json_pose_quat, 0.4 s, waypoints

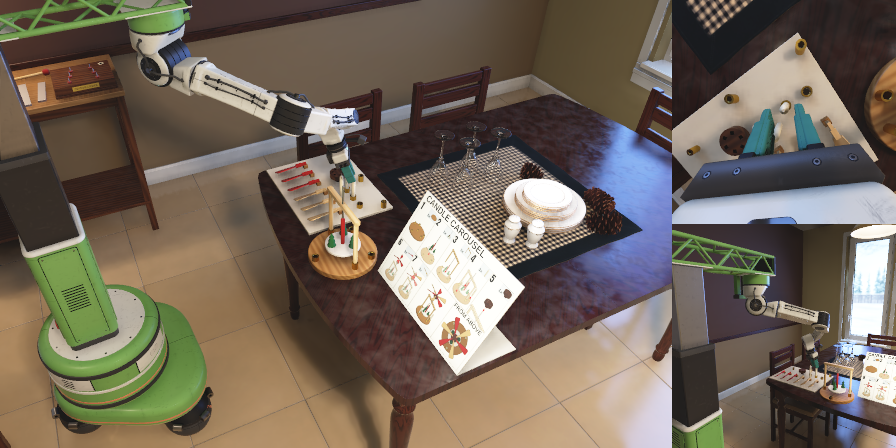R 846 -121 111, 31 -17 -94, -47 -88 0, 30. Base. Camera 30 -1498 1264, 37 67 -65, 88 -48 0
{"arm": {"position": [0.846, -0.121, 0.111], "rotation": [0.045, 0.955, -0.236, 0.172], "gripper": 0.030}, "base": [0.000, 0.000, 0.000]}

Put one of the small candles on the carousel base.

{"arm": {"position": [0.858, -0.128, 0.072]}}
